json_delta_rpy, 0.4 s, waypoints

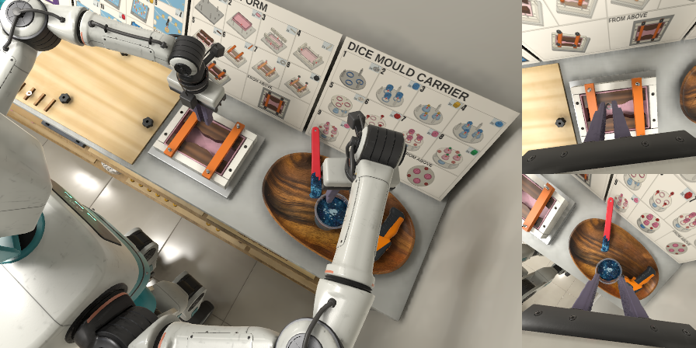R 515 -363 212, 0 -1 -100, 63 -78 0, 45. L 497 48 104, -1 1 -100, 18 -98 -1, 14. Base. Camera 239 -361 962, 25 21 -94, 64 -77 0

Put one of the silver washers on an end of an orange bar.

{"right": {"position": {"x": 0.1, "y": -0.1, "z": 0.3}, "rotation": {"roll": 0.1, "pitch": 0.0, "yaw": 0.0}}, "left": {"position": {"x": 49.5, "y": -68.5, "z": -6.7}, "rotation": {"roll": -0.2, "pitch": -0.7, "yaw": 0.0}, "grip": 0.09}}
